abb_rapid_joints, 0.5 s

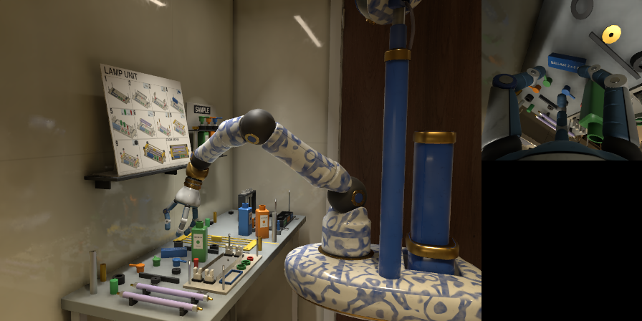R joints -43 52 -66 98 72 65 129, 601 46 90, 24 22 -95, -97 -4 -26, 58, tips 0 -37 147, 32 18 147, -32 19 147. Torso joints 527. Base. Camera -36 1140 430, 35 -93 -8, -94 -35 0
MoveAbsJ [-42.6,51.5,-66.4,97.9,72.1,65.1,128.5], vmax, fine, tool0;
g_MoveTo 58.0;
Set_thumb [0.0,-37.1,146.7];
Set_index [32.3,18.3,146.8];
Set_middle [-31.8,18.5,146.6];
Set_torso [526.6];
Set_base [0.0,0.0,0.0];

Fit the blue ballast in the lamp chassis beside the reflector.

MoveAbsJ [-40.8,57.5,-64.9,93.9,73.6,64.3,136.1], vmax, fine, tool0;
g_MoveTo 58.5;
Set_thumb [0.0,-37.2,146.7];
Set_index [32.4,19.1,147.0];
Set_middle [-32.1,18.7,146.6];
